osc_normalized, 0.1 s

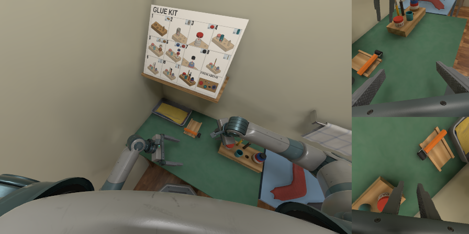R 487 -208 134, 33 3 -94, 91 26 32, 33. L 364 14 119, 15 -75 -65, -98 -19 0, 127. Base. Head 6 54. Camera 126 6 799, 58 6 -81, 10 -100 0

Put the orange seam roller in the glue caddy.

[0.023, 0.047, -0.007, 0.083, 0.034, -0.062, 0.49, 0.000, 0.000, 0.000, 0.000, 0.000, 0.000, -0.98, 0.000, 0.000, 0.000, 0.000, 0.000]
